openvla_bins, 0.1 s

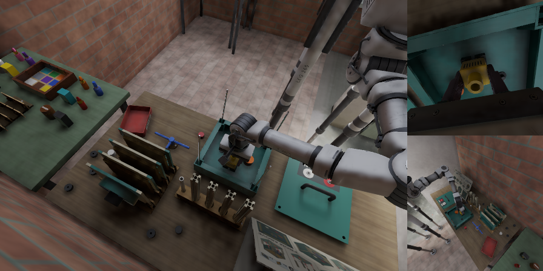R 111 95 767, -3 54 84, -90 -39 21, 45. Base. Camera 748, 3 -54 -84

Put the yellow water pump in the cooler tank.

128 129 129 129 127 129 87 128 128 128
